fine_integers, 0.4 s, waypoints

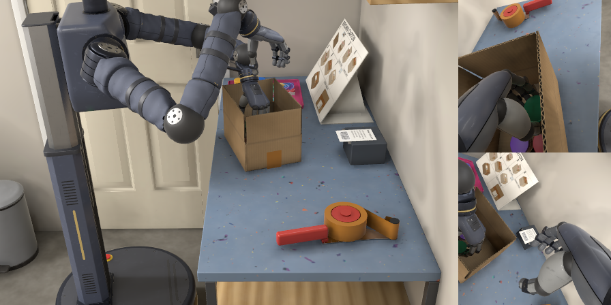R 501 -250 362, 8 4 -100, 87 49 9, 60, tips 15 9 125, 21 84 125, 4 84 125, -12 85 121, -27 87 109. L 469 -99 113, -25 3 -97, -43 89 14, 38, tips 15 -20 124, 22 -73 125, 3 -73 125, -13 -66 121, -28 -69 109. Base. Camera 209 -1649 889, 11 87 -49, 99 -15 -4
50136,-24961,36188,15545,26770,1182,5993,1478,922,12455,2061,8398,12513,396,8432,12503,-1218,8455,12145,-2702,8730,10915,46884,-9886,11311,6687,-28171,-1304,3832,1499,-2003,12422,2151,-7342,12536,349,-7328,12523,-1252,-6628,12126,-2751,-6865,10944,0,0,0

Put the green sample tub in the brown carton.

50135,-24944,36186,15543,26771,1181,6001,1494,937,12457,2061,8392,12514,377,8439,12582,-1215,8392,12112,-2703,8726,10917,46836,-9888,5320,6699,-28199,-1271,2372,1633,-3981,11948,2090,-5970,12244,379,-6548,12330,-1254,-6623,12128,-2741,-6937,10942,-3,0,-1
